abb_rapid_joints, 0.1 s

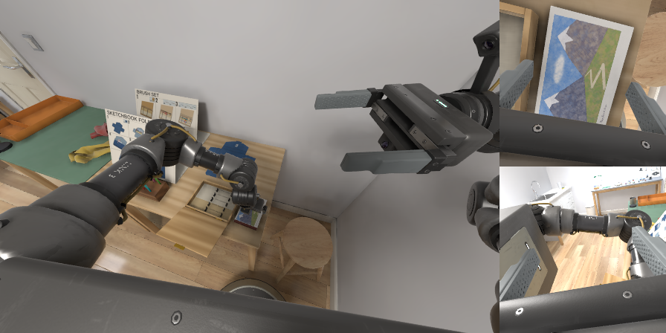R joints 63 38 -13 143 -52 22 -64, 318 -76 1372, -13 99 -7, 99 13 1, 110. L joints 77 8 -114 101 -63 -34 -13, 466 50 829, 29 -7 -96, -23 -97 0, 110. Torso joints 810. Base. Camera 127 10 1502, 64 9 -76, 13 -99 0
T_ROB_R: MoveAbsJ [63.3,38.3,-12.9,143.0,-52.2,21.9,-64.4], vmax, fine, tool0;
T_ROB_R: g_MoveTo 110.0;
T_ROB_L: MoveAbsJ [76.7,7.6,-113.6,100.6,-63.3,-34.2,-13.1], vmax, fine, tool0;
T_ROB_L: g_MoveTo 110.0;
Set_torso [810.4];
Set_base [0.0,0.0,0.0];

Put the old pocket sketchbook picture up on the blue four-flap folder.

T_ROB_L: MoveAbsJ [75.9,7.6,-114.0,99.6,-62.3,-34.7,-14.2], vmax, fine, tool0;
